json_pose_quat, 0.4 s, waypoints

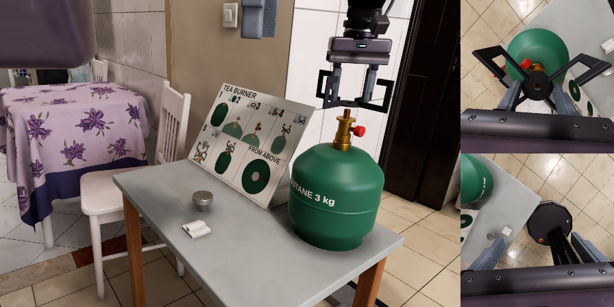R 323 -81 452, 0 0 -100, -56 -83 0, 110. L 620 91 321, 0 0 -100, -88 47 0, 51. Camera 147 -447 450, 34 87 -36, 94 -35 4
{"right": {"position": [0.323, -0.081, 0.452], "rotation": [0.001, -0.956, 0.294, 0.002], "gripper": 0.110}, "left": {"position": [0.620, 0.091, 0.321], "rotation": [0.000, -0.514, 0.858, 0.000], "gripper": 0.051}}

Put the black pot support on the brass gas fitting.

{"left": {"position": [0.620, 0.091, 0.320], "rotation": [0.001, -0.513, 0.858, -0.001], "gripper": 0.044}}
